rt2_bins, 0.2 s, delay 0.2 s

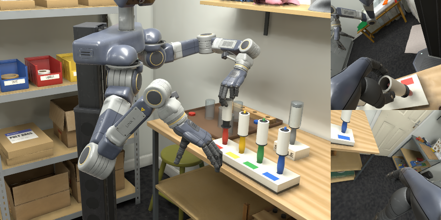R 363 -436 216, 0 0 -100, 100 0 0, 96, tips 15 -12 123, 21 106 124, 4 106 125, -13 107 122, -28 104 102. L 431 91 232, 0 1 -100, 53 85 0, 32, tips 16 -22 124, 23 -70 126, 6 -69 125, -10 -43 56, -22 -41 51. Base. Camera 454 -1413 731, -18 92 -34, 98 19 1

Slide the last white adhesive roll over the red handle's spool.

0 128 128 128 128 128 128 0 128 128 128 128 128 128 128 128 128 128 128 128 128 128 128 128 128 122 128 128 128 208 127 128 128 128 128 128 128 128 128 128 128 128 128 128 128 128 128 128
